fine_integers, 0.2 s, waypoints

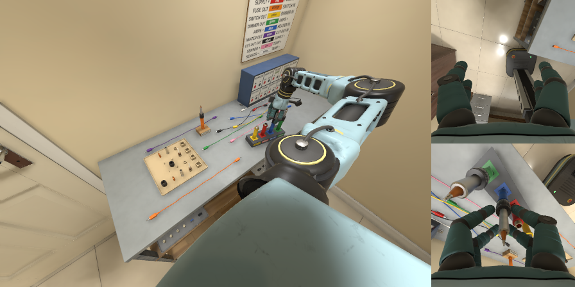R 234 -702 134, 9 5 -100, -45 90 0, 25, tips 19 -20 130, 19 21 131, -19 11 127, -19 -11 127. L 391 268 328, 0 0 -100, 0 -100 0, 112, tips 19 66 131, 19 -66 131, -19 -66 131, -19 66 131. Base. Head -52 50. Camera 100 -62 619, 40 -51 -76, -78 -62 0
23357,-70210,13386,-6965,29665,409,2474,1886,-2035,12997,1857,2059,13062,-1857,1076,12736,-1857,-1068,12726,39062,26834,32761,-31413,-12,37,11170,1857,6610,13104,1857,-6610,13103,-1857,-6610,13103,-1857,6613,13102,0,0,0,-9011,8644

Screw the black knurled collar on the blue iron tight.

22735,-69405,13385,-14688,26815,802,2817,1886,-2235,13097,1857,2242,13061,-1857,2076,13036,-1857,-2068,13026,39054,26882,32753,-31423,-12,23,11170,1856,6610,13104,1857,-6610,13103,-1857,-6610,13103,-1857,6613,13102,12,29,4,-8990,8646
